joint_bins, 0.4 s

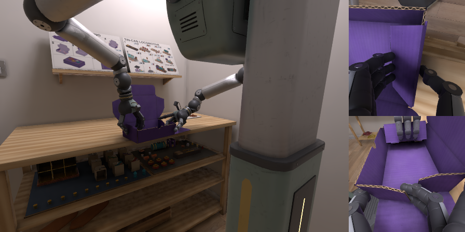R joints 42 43 -68 75 -49 33 106, 491 -96 832, -5 89 -45, 100 6 2, 55, tips 0 -77 141, 23 101 131, 0 -4 137, -23 -3 139. L joints 82 32 -109 100 -58 -7 70, 487 104 848, 3 -17 -98, -9 98 -17, 41, tips 0 30 145, 23 -30 146, 0 -29 147, -23 -29 146. Torso joints 798. Base. Camera -278 398 1059, 80 -57 -18, -58 -82 1

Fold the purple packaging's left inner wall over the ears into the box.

127 129 129 130 128 127 128 82 128 128 128 128 128 128 128 128 128 128 128 128 132 135 133 140 124 129 136 53 128 128 128 128 128 128 128 128 128 128 128 128 128 128 128 128
